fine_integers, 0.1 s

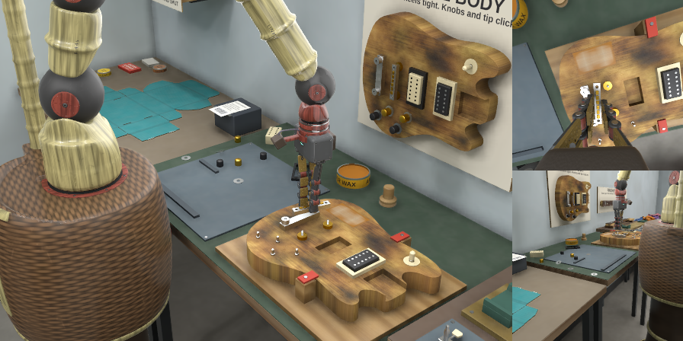R 482 -200 941, -1 1 -100, -8 -100 -1, 13. Base. Camera -166 -1270 1695, 38 79 -47, 90 -44 -2
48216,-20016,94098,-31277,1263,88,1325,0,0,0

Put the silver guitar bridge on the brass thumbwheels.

47632,-23010,93264,-31328,-1839,48,34,0,-13,-4
